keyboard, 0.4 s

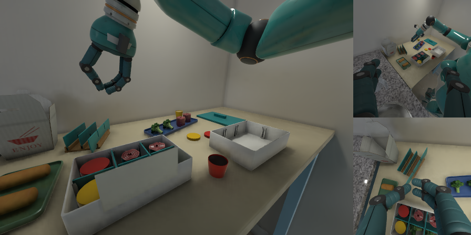R -183 16 320, -46 86 19, 66 19 73, 1, tips 0 -10 143, 12 7 144, -12 7 144. L -307 -190 -171, 22 44 87, 97 -9 -21, 126, tips 0 75 145, 12 -74 147, -12 -74 147. Base. Head -46 17. Camera 200, 0 30 96, 100 0 0

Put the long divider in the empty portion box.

R> a28 f28 w18 k1 e12 l5 z10 thumb 0 -1 1 index 0 4 1 middle 0 4 1
